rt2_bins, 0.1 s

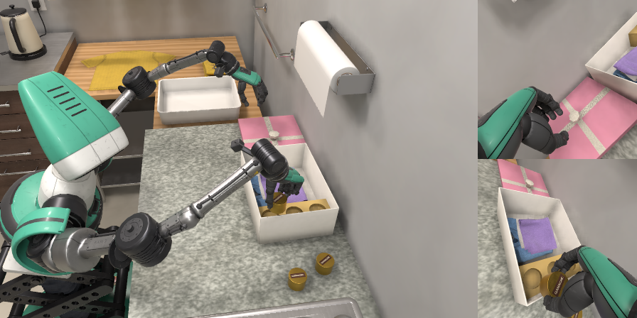R 701 -174 161, -8 -8 -99, 73 68 -12, 40, tips 16 16 124, 23 69 126, 6 72 125, -10 43 56, -22 42 51. L 706 279 186, 13 -3 -99, -97 20 -13, 29, tips 15 -25 124, 21 -68 126, 4 -69 126, -13 -69 121, -28 -71 109. Base. Camera 504 -867 890, 10 76 -64, 99 -13 0

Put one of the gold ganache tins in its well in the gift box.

0 127 133 120 128 128 133 188 128 128 128 128 128 128 128 128 128 128 128 128 128 128 128 128 128 128 128 128 128 181 128 128 128 128 128 128 128 128 128 128 128 128 128 128 128 128 128 128
